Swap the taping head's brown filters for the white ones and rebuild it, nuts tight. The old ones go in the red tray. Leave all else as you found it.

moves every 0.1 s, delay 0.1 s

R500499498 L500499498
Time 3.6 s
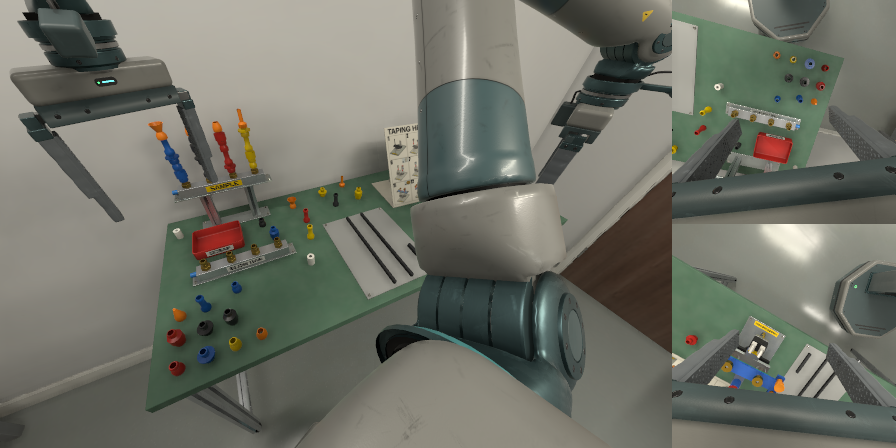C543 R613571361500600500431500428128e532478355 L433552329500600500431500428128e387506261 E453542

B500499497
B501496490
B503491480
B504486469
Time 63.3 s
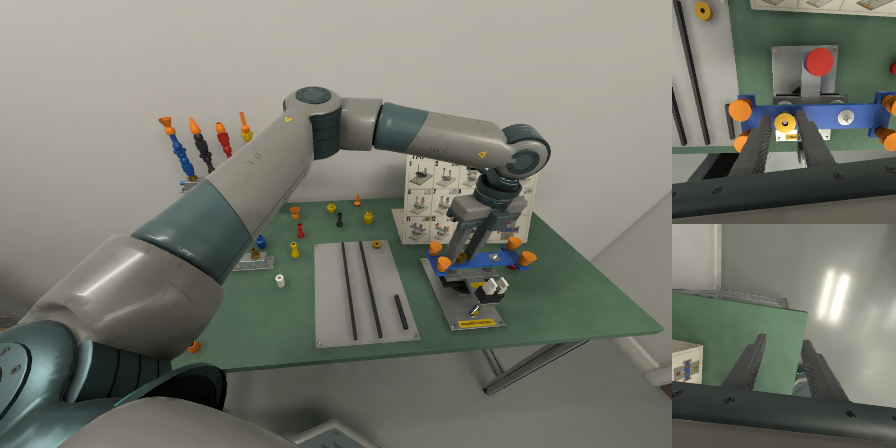C542 R695588330500600500507500400052e644541264 L573607341500600500600500509038e489534358 E526542

L499499499501570500500
L498499499500571500500
L499499500500571500500
L499499500500570500500
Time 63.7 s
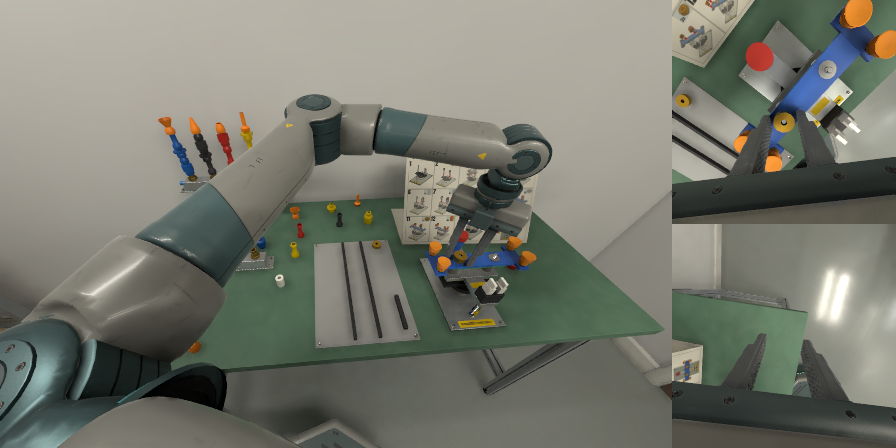C542 R695588329500600500507500400052e644541264 L573607341500600500572500431038e489537359 E526542

L499499499500570500500
L498499499500570500500
L498500499500570500500
L498499500500570500500
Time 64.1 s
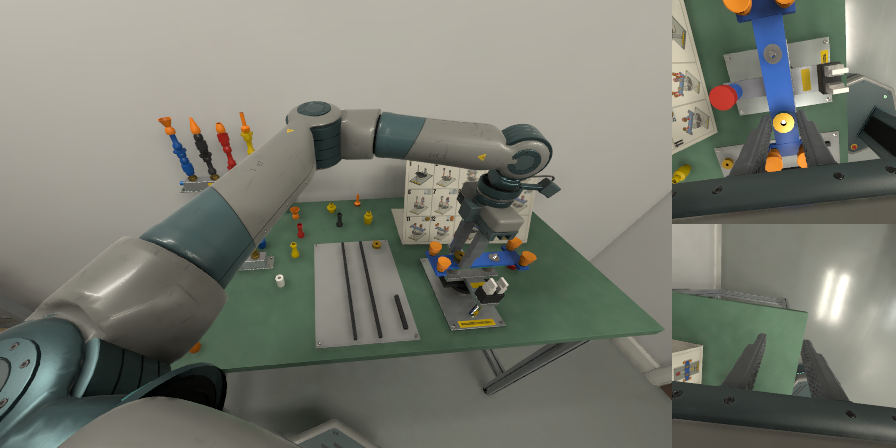C542 R695588329500600500507500400052e644541264 L573607341500600500495500400038e489539359 E526542

L499499500500570500500
L499499499500571500500
L499499499500571500500
L498499499500570500500e500503500
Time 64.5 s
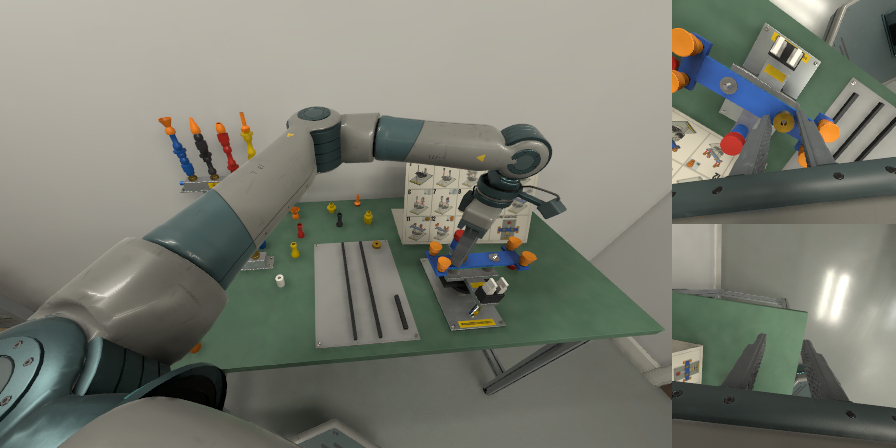C542 R695588329500600500507500400052e644541264 L573607341500600500422500438038e489541359 E526542

L498499500500570500500
L498499500500570500500
L499499499500570500500
L499499499500570500500
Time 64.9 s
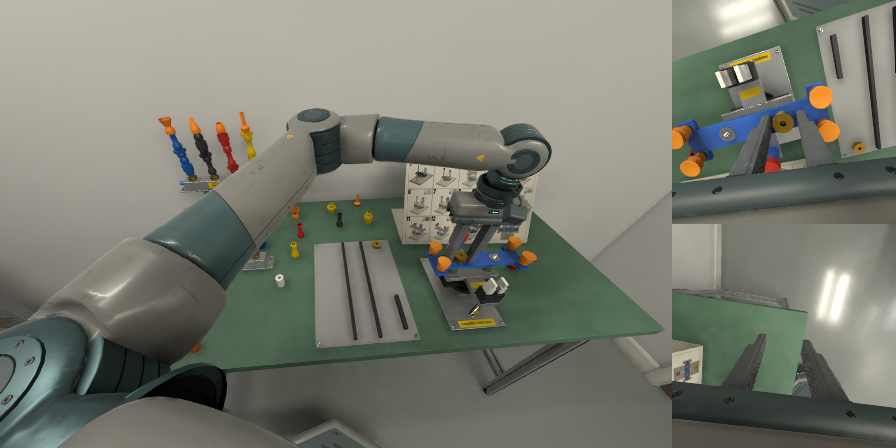C542 R695587329500600500507500400052e644541264 L573607341500600500402500518038e489542359 E526542

L499499499500570500500
L499499499500571500500
L498499499500571500500
L498499500500570500500
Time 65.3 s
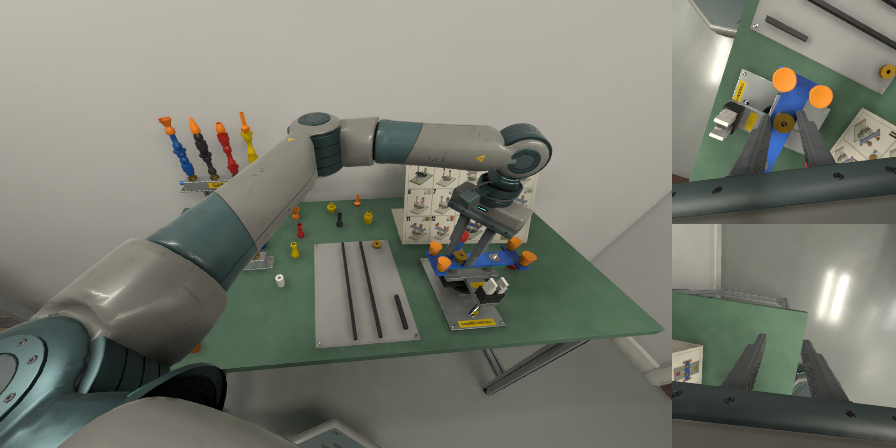C542 R695587330500600500507500400052e644541264 L573607341500600500449500586038e490544359 E526542

L498499500500557500487
L499499500500535500500
hold
hold
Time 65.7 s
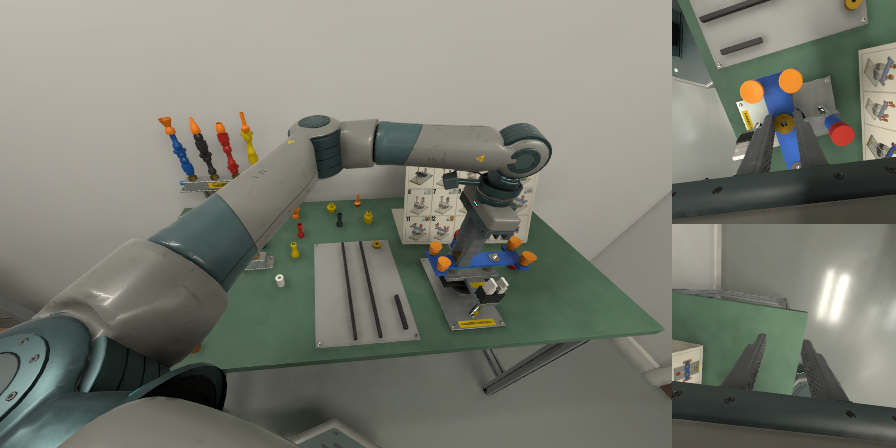C542 R695587330500600500507500400052e644541264 L573607341500600500508500600028e490545359 E526542

L499499499501500499495
hold
hold
hold
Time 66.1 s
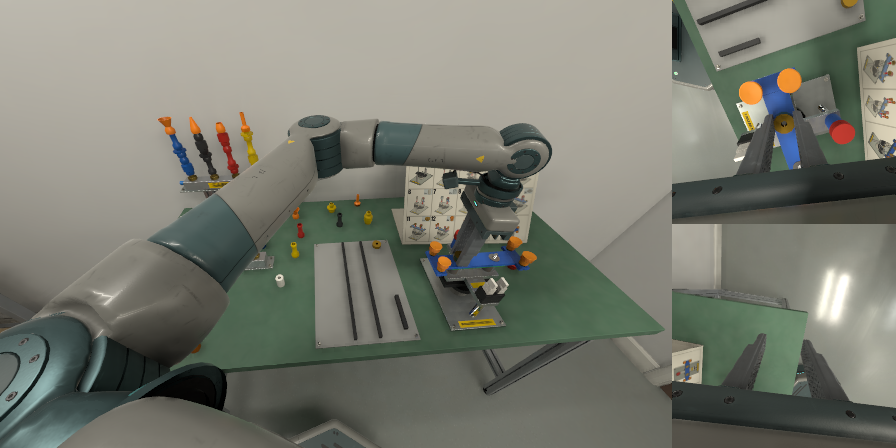C542 R696587329500600500507500400052e644541264 L573607341500600500509500600027e490545359 E526542

L499499499500476500500
L499499499500453500500
L499499499500435500500
L499499500500431500500
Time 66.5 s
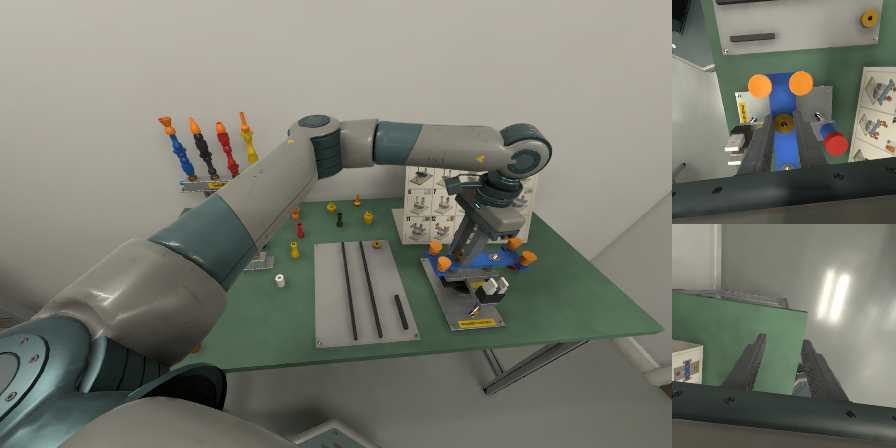C542 R696587329500600500507500400052e644541264 L573607341500600500476500597027e490545359 E526542

L499499500500430500500e501494499
L499499500500429500500
L498499500500429500500
L498499500500429500500
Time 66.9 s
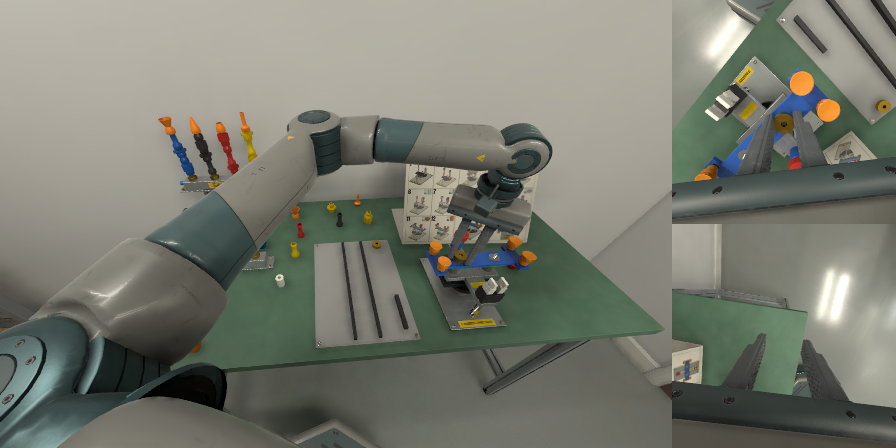C542 R696587330500600500507500400052e644541265 L573607341500600500411500546027e490543359 E526542

L498499500500430500500
L498499500500430500500
L498499500500430500500
L498499500500429500500
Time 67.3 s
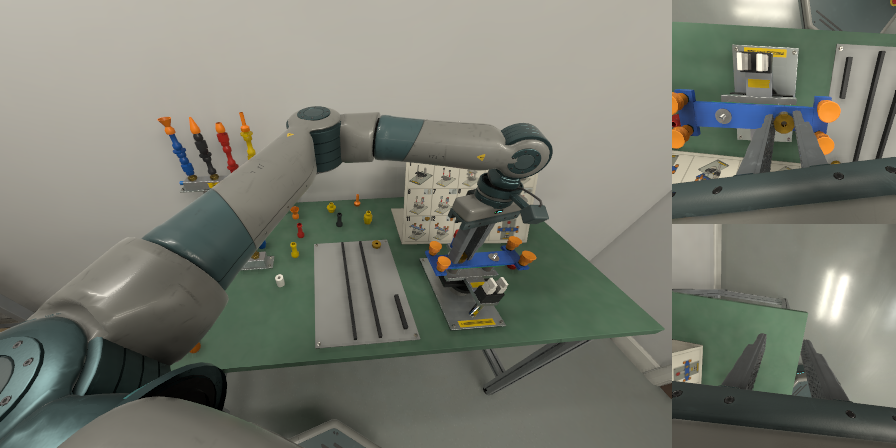C542 R695587330500600500507500400052e644541265 L573607341500600500407500464027e489541359 E526542

L498499500500429500500
L497499500500430500500
L497499500500430500500
L497499500500430500500
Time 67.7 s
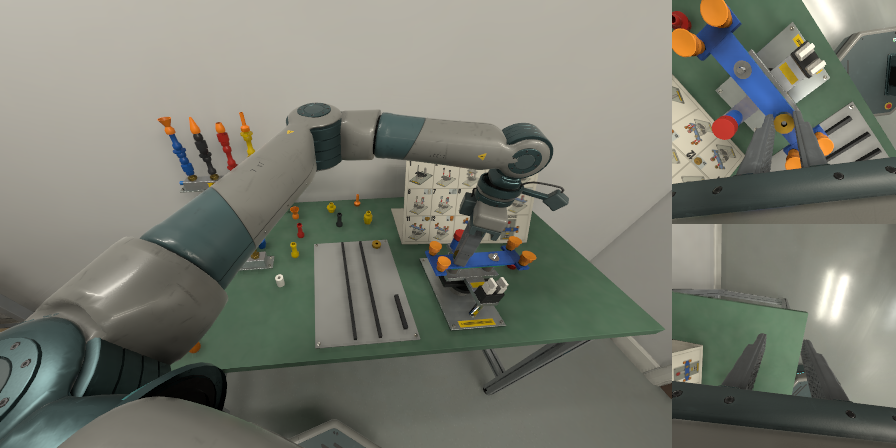C542 R695587330500600500507500400052e644541264 L573607341500600500466500406027e489540359 E526542

L497499500500429500500
L497499499500429500500
L497499499500430500500
L497499499500430500500e502492498
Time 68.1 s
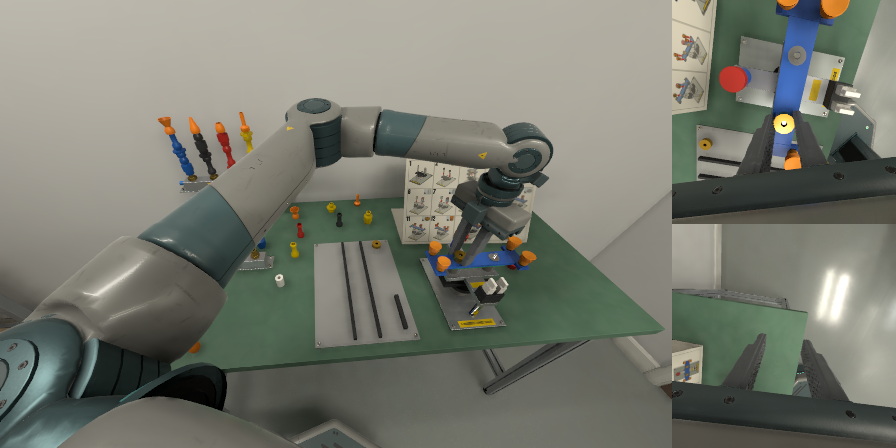C542 R695587330500600500507500400052e644541264 L573606341500600500549500413027e489538359 E526542

L497499499500430500500
L497499499500429500500
L497499499500429500500
L497499498500430500500
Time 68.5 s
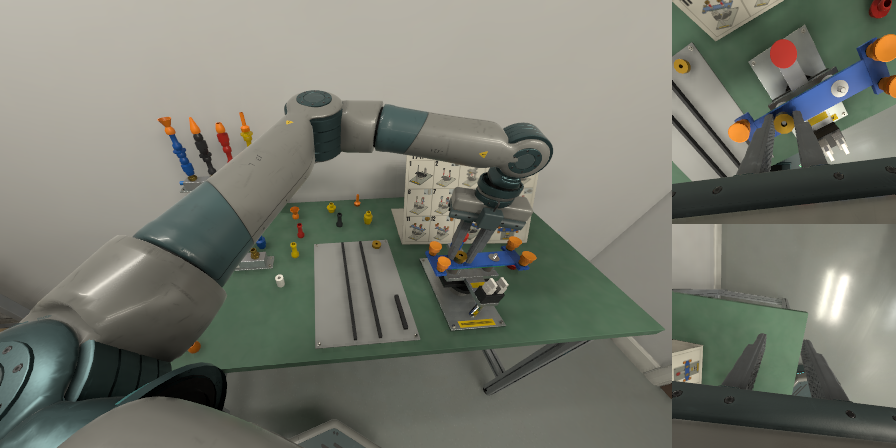C542 R695588329500600500507500400052e644541264 L573607342500600500598500479027e489535358 E526542

L498499498500430500500
L498499498500430500500
L498499498500430500500
L498499499500447500500
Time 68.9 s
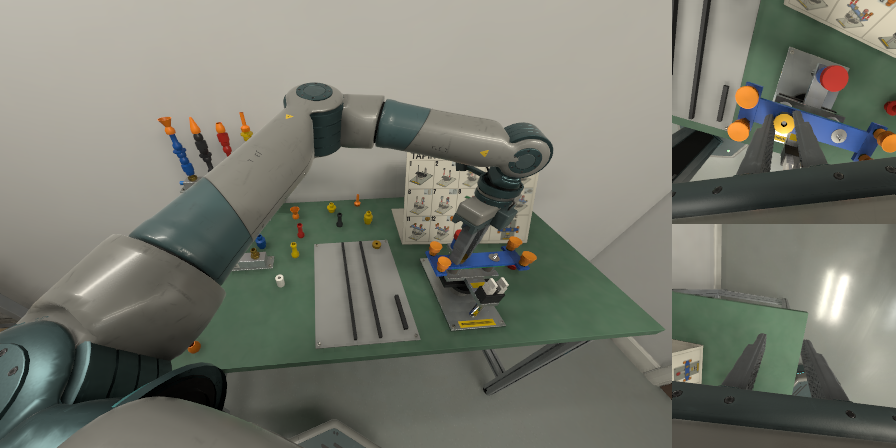C542 R695587329500600500507500400052e644541264 L573607341500600500580500560027e489532358 E526542

L498499499500470499510
hold
hold
L499499500500516500500
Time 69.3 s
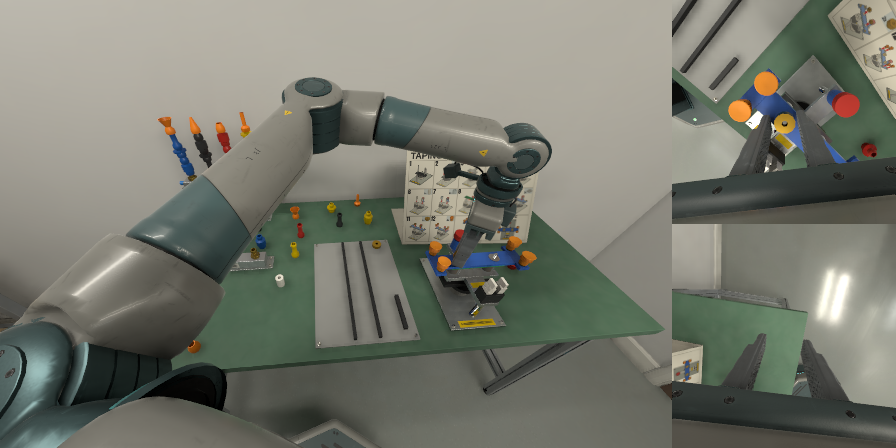C542 R695587329500600500507500400052e644541264 L573607341500600500553500585037e489530358 E526542

L499499500500540500500
L499499499500560500500
L499499499500568500500
L498499499500570500500
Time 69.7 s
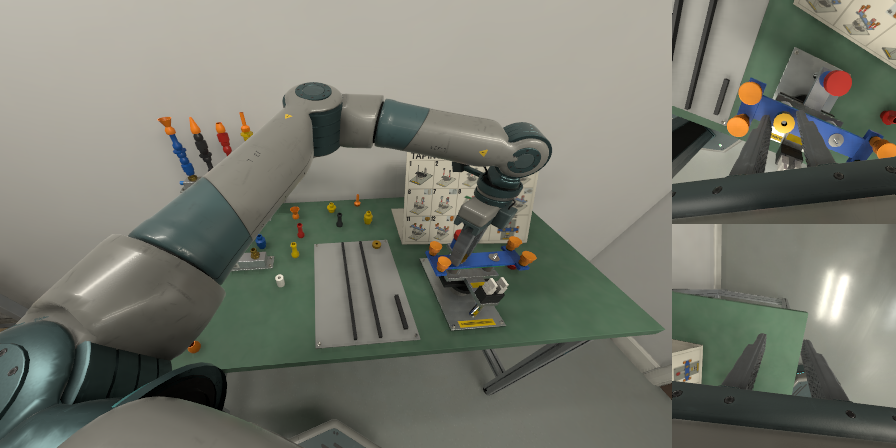C542 R695587330500600500507500400052e644541264 L573606341500600500586500551037e489532358 E526542

L498499499501570500500
L498499500501570500500
L498500499500570500500
L499499499500570500500e503507500
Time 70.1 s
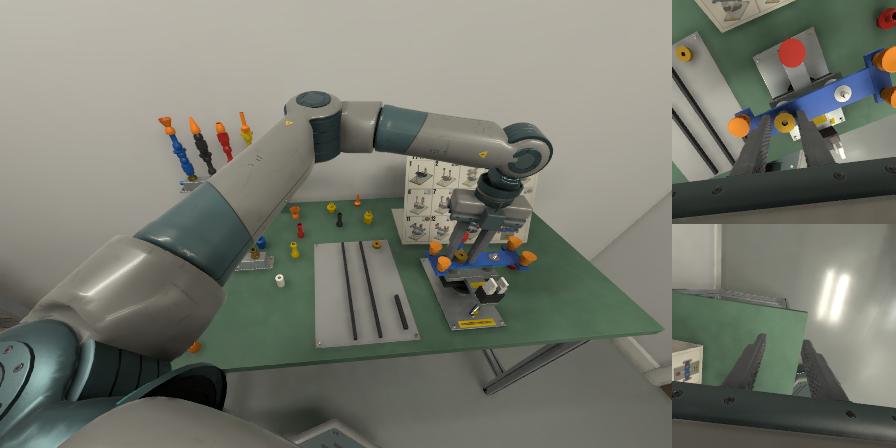C542 R695587330500600500507500400052e644541264 L573606341500600500595500469037e489535358 E526542

L499499499500570499500
L499499500500571499500
L498499500500571500500
L498499500500570500500
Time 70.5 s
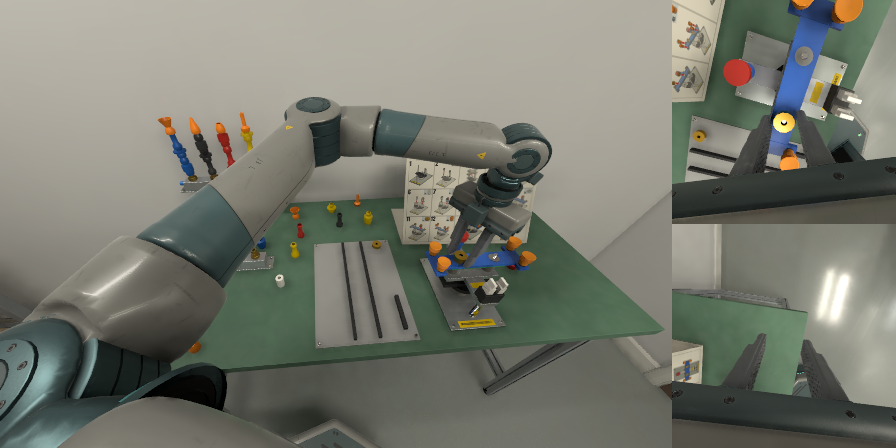C542 R695588329500600500507500400052e644541264 L573607341500600500539500408037e489538359 E526542

L499499499500570500500
L499499499500570500500
L499499499500570500500
L498499499500570500500
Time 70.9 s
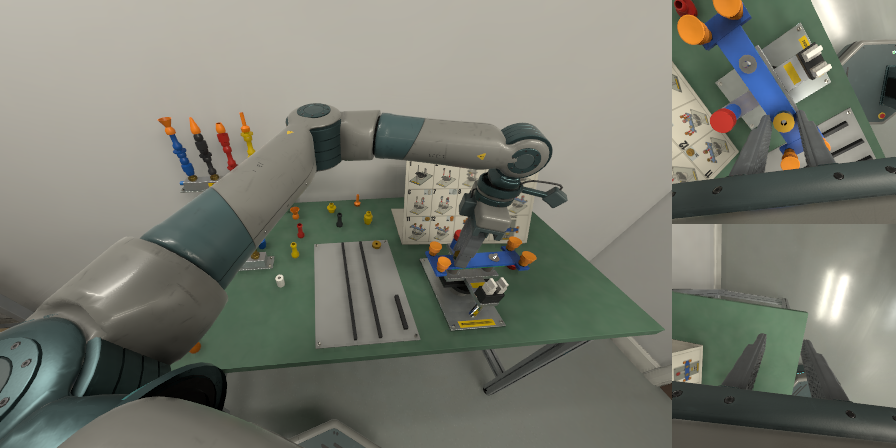C542 R695588329500600500507500400052e644541264 L573607341500600500456500410037e489540359 E526542

L498500499500570499500
L498499499500571499500
L499499500500571500500
L499499500501570500500
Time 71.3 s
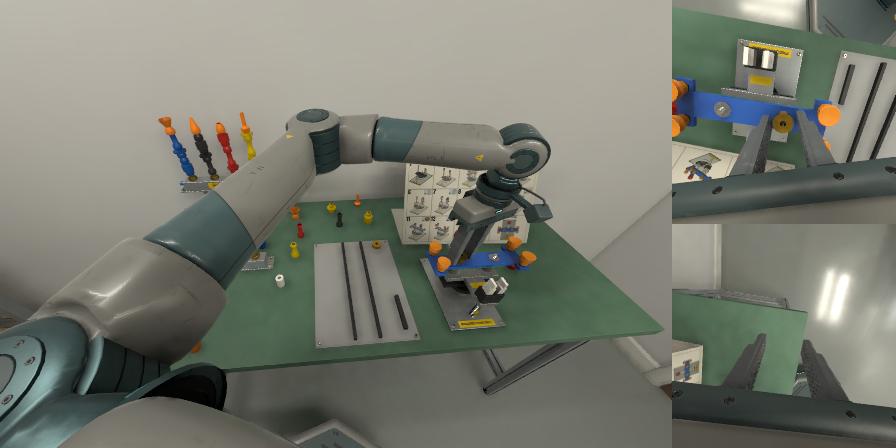C542 R695588329500600500507500400052e644541264 L573607341501600500404500474037e489542359 E526542

L499499499501570500500
L499499499500570500500
L498499499500570500500
L498499500500570500500
